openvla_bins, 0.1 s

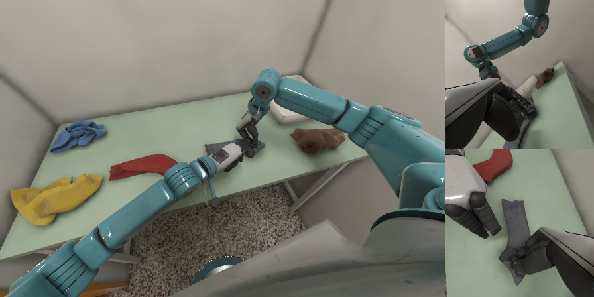R 111 -16 584, 39 78 49, -68 -11 73, 0, tips 16 39 125, 22 48 125, 4 48 126. L 58 36 537, 42 18 89, -59 80 12, 0, tips 22 -44 80, 17 -47 124, 6 -44 75. Base. Head -22 52. Camera 1306, 0 -61 -79

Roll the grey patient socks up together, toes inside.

126 127 129 122 133 120 0 128 128 128 128 128 128 128 128 128 128 128 128 128 128 128 0 128 128 128 128 128 128 128 128 128 128 128 128 128 128
